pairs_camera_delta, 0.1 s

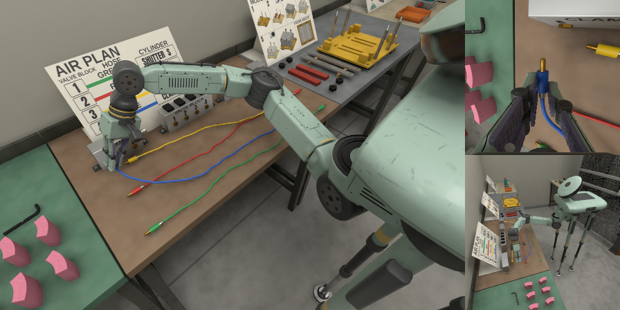R -333 20 695, -34 83 44, 59 -17 79, 13. Base. Camera 608, -2 -67 -74

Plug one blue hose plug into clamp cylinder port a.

position x=-9 y=+8 z=+28 rotation rx=-1.7 ry=+3.8 rz=+1.2 grip=-13 | base forward=+0 left=+0 turn_left=+0.0
